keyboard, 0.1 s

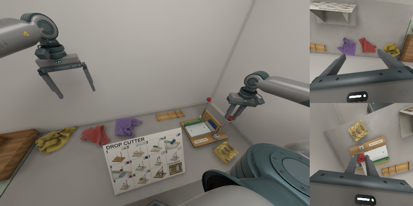R 472 486 437, 0 100 0, -97 0 23, 31. L -380 286 425, 0 100 0, -89 0 -46, 128. Base. Camera 1571, 0 64 76, 100 0 0

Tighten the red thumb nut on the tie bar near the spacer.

R> e12 x10
